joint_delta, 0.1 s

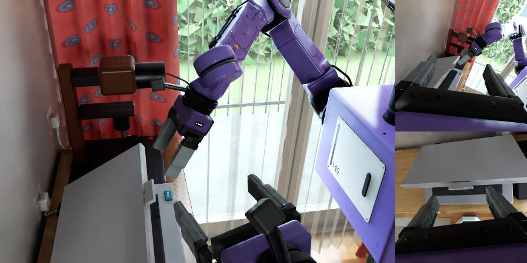R joints 145 22 60 101 93 73 42, 528 -31 291, 51 10 -86, 13 -99 -4, 94. L joints 154 81 47 100 16 -71 138, 483 262 425, 27 -96 -7, -96 -27 9, 94. Torso joints 779. Camera 574 640 770, -14 -84 -53, -99 16 1

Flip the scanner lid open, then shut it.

R461431484429521551505500 L501501500501499501501500
